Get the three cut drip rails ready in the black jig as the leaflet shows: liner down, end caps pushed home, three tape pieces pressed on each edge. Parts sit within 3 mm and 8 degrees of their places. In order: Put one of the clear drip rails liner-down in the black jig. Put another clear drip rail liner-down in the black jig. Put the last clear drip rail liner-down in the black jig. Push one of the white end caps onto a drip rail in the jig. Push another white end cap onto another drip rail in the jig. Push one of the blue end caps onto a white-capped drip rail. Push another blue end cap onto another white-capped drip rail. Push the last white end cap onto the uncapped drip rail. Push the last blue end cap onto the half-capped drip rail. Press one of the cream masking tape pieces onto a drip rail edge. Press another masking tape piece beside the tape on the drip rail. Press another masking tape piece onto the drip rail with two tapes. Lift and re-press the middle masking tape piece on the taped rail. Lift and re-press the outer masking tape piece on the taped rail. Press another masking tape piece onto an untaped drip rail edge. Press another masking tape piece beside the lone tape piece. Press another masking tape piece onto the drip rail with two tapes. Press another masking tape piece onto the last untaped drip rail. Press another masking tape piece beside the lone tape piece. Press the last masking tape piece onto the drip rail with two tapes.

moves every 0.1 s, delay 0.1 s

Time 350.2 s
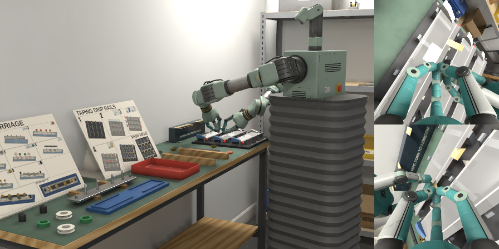C509 R551619913429559539552581471000t500491647i507504646m494503647e636552936 L541618919540580545563441550000t500508646i506496647m493495646e529558823

Rt500505498i495497497m506497497 L504504498
R501498499t500502499i498499499m502499499 L503502498
Rt500499500i501500500m499500500
R501497499t500498500i502501500m498501500
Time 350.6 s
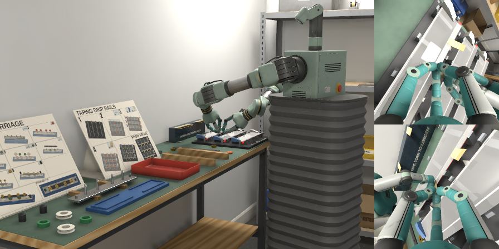C509 R551619913429559539552581471000t500490647i507504647m494503647e636552936 L542620919540580545563441550000t500508646i507497647m494496646e530559823

R501496499t500497500i503502500m497502500
Rt500496500i504502500m496502500
R503496498t500493500i507504500m489506500 Lm502501499
R506496496m488506500 L503501499
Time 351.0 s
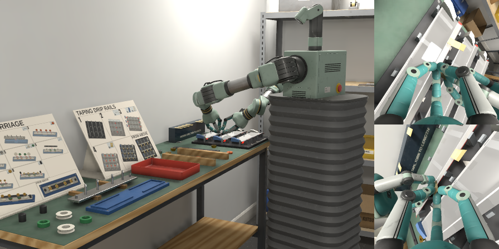C509 R551619914429559539552581471007t500486647i511506647m493505647e636552936 L542620919540580545563441550000t500508646i507497647m494496646e529559823

R510495493m488505499 L503503499
R514495489m490503499 L504504498
R517494486e503499502 L504504497i496502497
R514489492m500499501 L504504497t500497498
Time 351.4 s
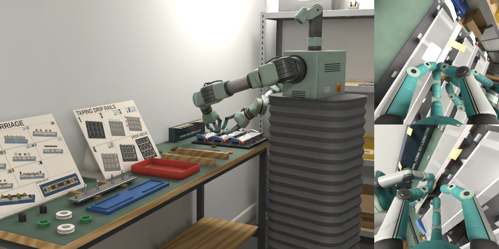C509 R554618912429559539552580471022t500482647i516509647m481511646e637552937 L542620919540580545563441550000t500509646i507497647m495497645e529559823

R510485495m504498501
R505487498
R503491499 Li495502498m499500500
Lm499499500
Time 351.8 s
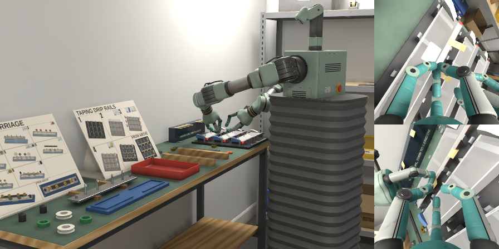C509 R557614910429559539552581471021t500482647i516509647m483509647e638550938 L542620918540580545563440550000t500509646i508498647m496498644e530559823

Li496501498
Li496501498
Lt500497499
hold
L503502498
L502498499
L500493499
L496486495
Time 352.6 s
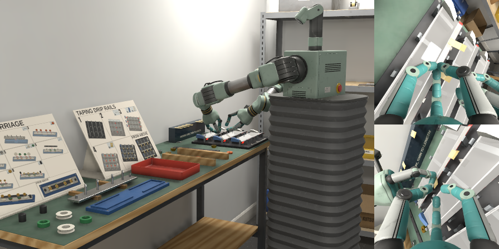C509 R557614910429559539552581471020t500482647i516509647m484509646e638550938 L542620919540580545563440550000t500509646i508498646m496498644e530559823

R500498499t500502499i498499500m502499500 L490479488i497502498
R498494499t500505498i496498498m504498498 L480477473
R493489501501500501500t500502500i498499500m502499500 L472481458i497502498
R480486503502500504500t500503499i496498499m503499499 L466486443
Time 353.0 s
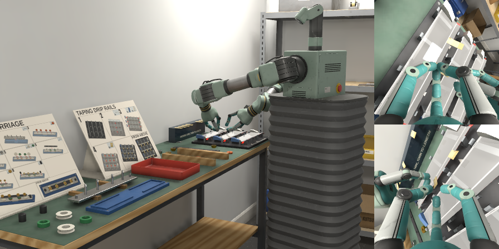C509 R557613910429559539552581471017t500483646i514508646m485508646e638550938 L539616916540580545563441550000t500508646i507497646m494496645e527557820

R464487505504500507500t500504499i494497498m505497498 L464491433
R448491506505500511500t500499501i501501501m500501501 L463493429i497503498
R436495507507500514500t500498501 L464495429
R431499507508500515500m497502502e464515470 L469495440m502501499
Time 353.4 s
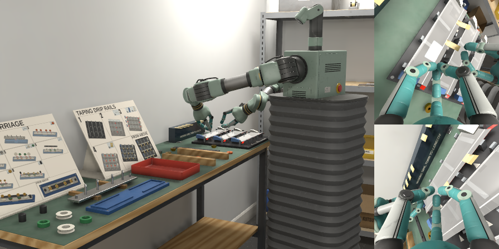C509 R547610912426553541547585474008t500487646i510506645m489506645e633549936 L527612897540580545563441550000t500508646i507497646m494496645e519554802

R432500509508500514500e462514466 L477496453t500497499i496503498
R440501511506500511500 L487497472
R451502513504500508500
R465503513 L500498496
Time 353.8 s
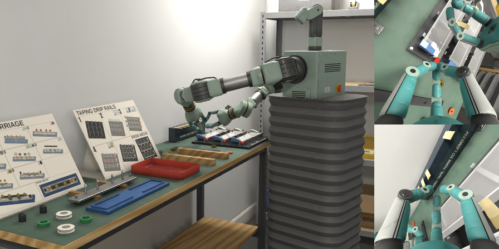C509 R525609915419538545534592481015t500484647i514508647m487508647e622553926 L518612880540580545563440550000t500508646i507497646m494496645e517552787

R477502511 Lm503501500
R488501507
Lm503501499
R500499501
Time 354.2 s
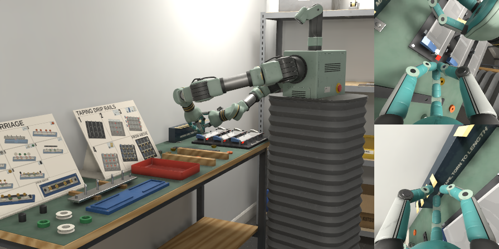C509 R515611919418534545530594483015t500484647i514508647m487508647e617555921 L518611879540580545563440550000t500508646i507497647m494496646e517552786

hold
hold
Lm503501499
hold
R502499501
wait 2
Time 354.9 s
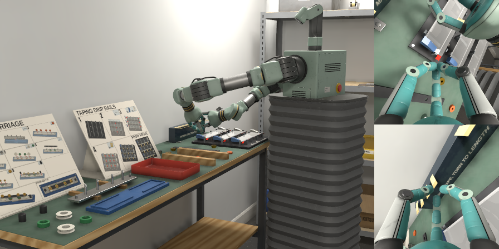C509 R514611919418534545530594483015t500484647i514508647m487508647e617555921 L518611879540580545563440550000t500508646i507497647m494495646e517552786

hold
R498500502
R494502504500499500500
R490503507
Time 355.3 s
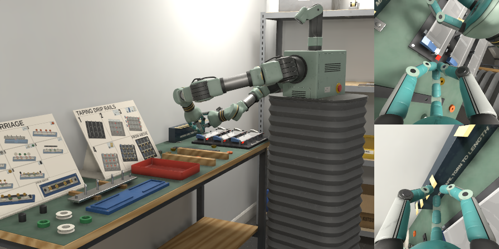C509 R514611920418535545530594483015t500484647i514508647m487508647e617555921 L518611879540580545563440550000t500508646i507497647m494495646e517552786

R488503509 Li495503498
R488502508
R490501506 Lm504501499
R494500504
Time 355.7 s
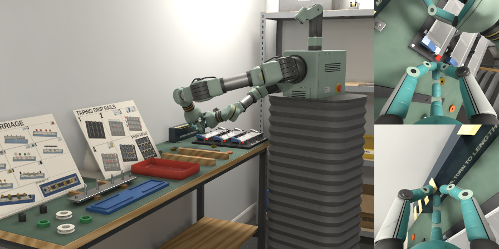C509 R509613922417535545530594483015t500484647i514508647m487508647e615555918 L518611879540580545563440550000t500508646i507497647m494495646e517552786

Lm504501498
hold
Rt500505500i496497500m504498500
Ri495497500m504497500
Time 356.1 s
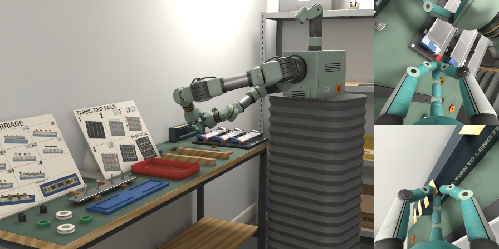C509 R508613923417535545530594483015t500484647i514508647m487508647e614555917 L518611879540580545563440550000t500508646i507497647m494495646e517552786

Rt500505500m505497500
Rt500505500i494497500m505497500
Rt500505500i495497500m505497500
Rt500500499i494497499m505497499
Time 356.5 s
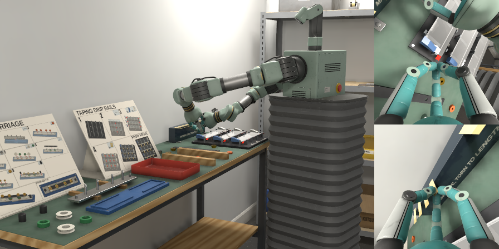C509 R508613923417535545530594483004t500490647i509505648m491505647e614555917 L518611879540580545563440550000t500508646i507497647m494495646e517552786

Rt500503498i496497497m504497497
Rt500507496i493495495m507496495 L501499501
Rm507496495
R502496500
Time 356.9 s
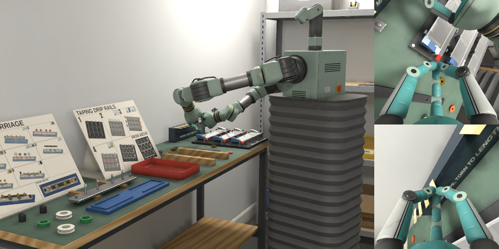C509 R508613923417534545530594483000t500490647i506503647m493504646e614555917 L517612879540580545563440550000t500508646i507497647m494495646e517552786

R503492499
R505487498
R510482495
R520481490500500499500
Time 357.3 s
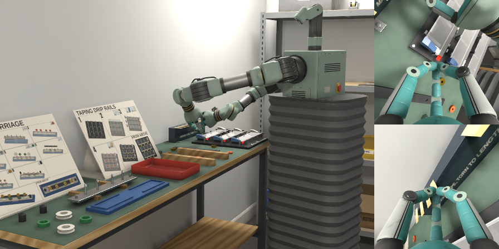C509 R508611923417535544530594483000t500491647i506503646m493503646e614554918 L517612879540580545563440550000t500508646i507497647m494495646e517552786

R530484483499500498500e512487517 L503498500
R541492472496500494500e511488516 L504499504
R550499462494500489500 L507500509
R554504455492500485500 L511502516
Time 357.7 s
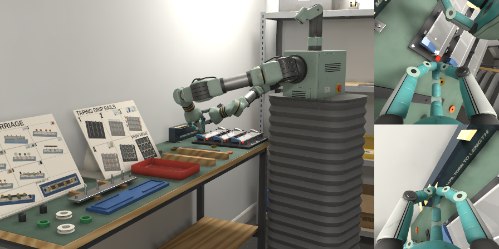C509 R518607917419539544534592481000t500491647i506503646m493503646e618550923 L518612879540580545563440550000t500508646i507497647m494495646e517552786

R555509452491501483500 L514503521
R549513457492501485500 L514504521
R540517465494501489500 L512503518
R528517476
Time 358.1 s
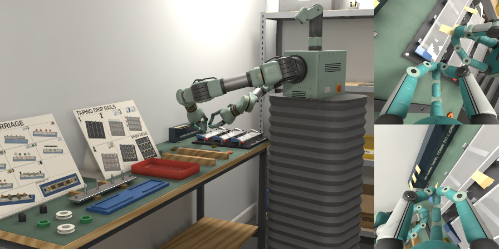C509 R534611902427555540548583473000t500491647i506503646m494504646e621549926 L522613886540580545563440550000t500508646i507497647m494495646e517553792

R518515484
R510509492 L502499501
hold
R503500499
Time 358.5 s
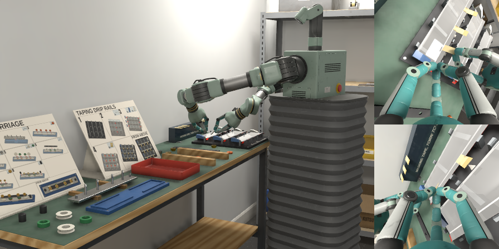C509 R540616897429559539551581471000t500491647i506503646m494504646e621553925 L522613888540580545563440550000t500508646i507497647m494495646e518554794

hold
hold
R503502498e498498499 L506500507
R504505497e498501498 L511502515
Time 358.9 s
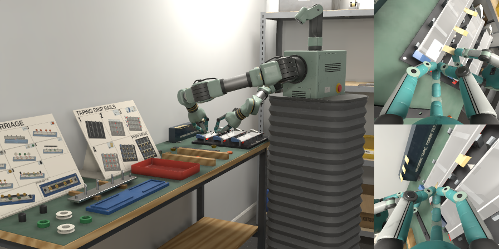C509 R540616897429559539551581471000t500491647i506503646m494504646e621553925 L523614888540580545563440550000t500508646i507497647m494495646e518554794

R506507496500500499500 L517504524
R506508497 L520505528
R506507497 L520506528
R505505498 L518507524
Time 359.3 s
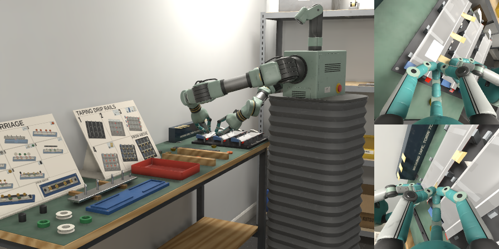C509 R541618896430559539552580471000t500491647i506503646m494504646e621554925 L527615895540580545563440550000t500508646i507497647m494495646e519555800

L514507518
R502501499 L511507512
L508506506
L506506502
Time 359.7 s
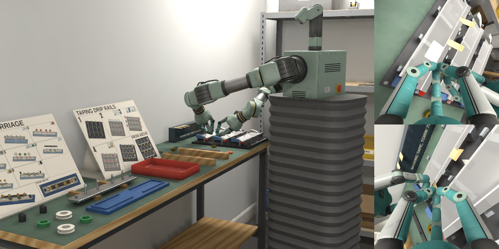C509 R542620896430560539552580471000t500491647i506503646m494503646e621555924 L531618901540580545563440550000t500508646i507497647m494495646e522557806

L505505499
Rt500505498i495497497m505497497 L504504499
R502497499t500502499i498499499m502499499 L503502499
Rt500499500i501500500m499500500 Lm503501499
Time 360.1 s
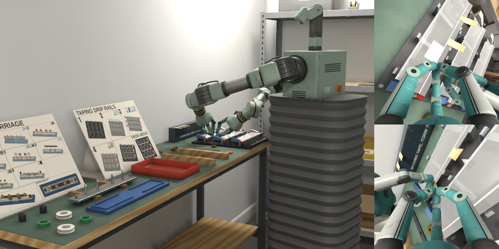C509 R542620895430560539552580471000t500491647i506504647m494504646e621555924 L532620901540580545563440550000t500508646i507497647m495496646e522558806

R502496500t500498500i502501500m498501500 L502501499
R502496500t500496500i503501500m497501500
R502496500t500495500i504502500m496502500
R503496499t500493500i509505500m492504500 Li496503497
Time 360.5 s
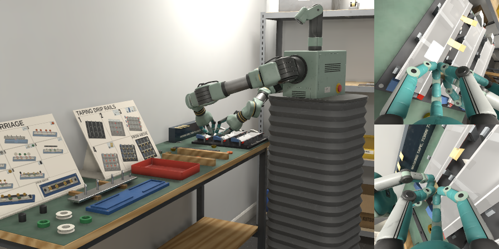C509 R542619895430560539552580471005t500488647i508505647m491505646e621555924 L532620901540580545563440550000t500508647i507498647m495496645e522559806

R507496498i510505499m491505500 L503502499
R511495495i511504499m495503500 L503503499m502500499
R516495494i509502499 L503504498
R519493493i508501500 L504504498
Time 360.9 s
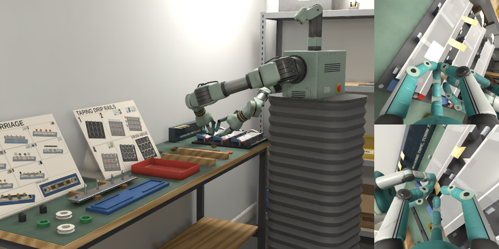C509 R542619894429559539552581471020t500482647i514511646m484509646e621555924 L532620901540580545563440550000t500509647i508498647m495498645e522559806

R519488493i502499500
R511485495i497499501
R505487497i496498501 L503504499m500499500
hold
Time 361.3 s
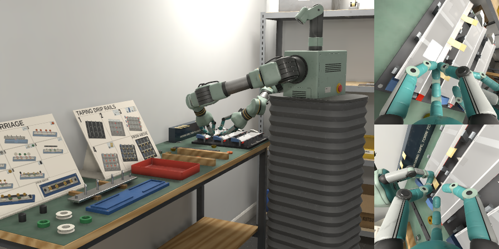C509 R548615892430559539552580471022t500482647i518510646m484509646e623555925 L532620901540580545563441550000t500509647i509498647m497497644e522559806

Ri498499500
R502498500
Li496502498
hold
Lt500497498
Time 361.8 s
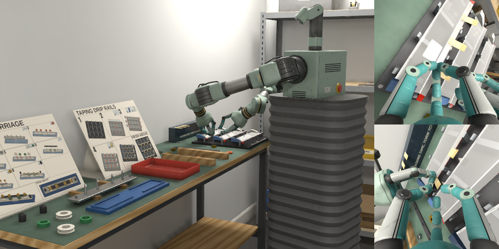C509 R548614892430560539552580471020t500482647i516509647m484509646e622554926 L532621901540580545563440549000t500509647i509498647m496497644e522559806

L503502499
L502499500
L501494499
L497487497m500498501
L493481492
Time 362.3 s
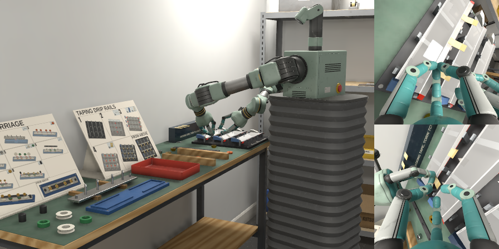C509 R548614892430560539552580471020t500482647i516509647m484509646e622554926 L532620901540580545563440550000t500509646i508498647m496497644e522559806

L492478479
L496480465
L505485448
R501497499t500501499 L514490438
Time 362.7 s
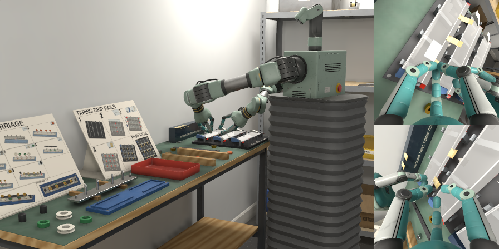C509 R548614892430560539552580471020t500482647i516509647m484509646e622554926 L530615896540580545563441550000t500509646i508498647m495495645e520555801

R497492501501500501500t500504498i495497497m504498498 L521493432t500497499
R489488505501500502500t500502500i498499500m502499500 L524493434
R472486514503500507500t500502499i496498498m503498499 L522494444m502501499
R454488523506500511500t500504499i495497498m504497498 L517495459
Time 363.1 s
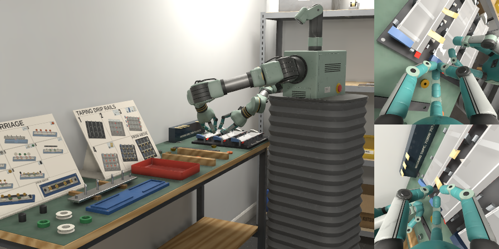C509 R546613893429559539552581472015t500484646i513507645m486508645e622554926 L534612875540580545563441550000t500509646i508498647m495495645e517554779

R438493529508500516500t500499501i501501501m499501501e483499484 L511497476
R430497533509499517500t500501500i498499500m502499500 Li496503498
R433500532508499515500t500503499i496498499m504498499
R442502529506499511500t500499501i502501501m499500501 Lm503501499
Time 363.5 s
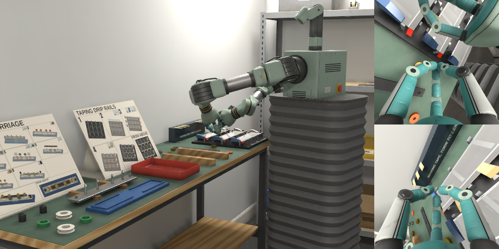C509 R529610901422545543539589478013t500485646i512507646m487508646e618553922 L538611865540580545563441550000t500509646i508498647m495495645e517552769

R457503522504499507500t500498501
R471502515 L502498499
R485500508
R494499504
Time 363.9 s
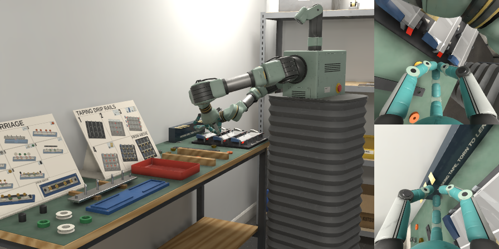C509 R512611909418535545531594483014t500485647i513507646m487507646e612555915 L538612865540580545563440550000t500509646i508498647m495495645e517552769

hold
hold
hold
R503499500
R510498500499500499500
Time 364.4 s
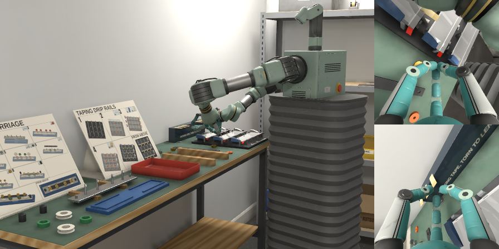C509 R510611910418535545530594483015t500484647i513508646m486508646e611555914 L538611864540580545563440550000t500509646i508498647m495495645e517552769

R520498500498500497500 L502498502
R537496501497500494500e516488523 L501498508
R552495501496500492500e523484531 L499497518
R564494502495500490500 L497496535m503501499
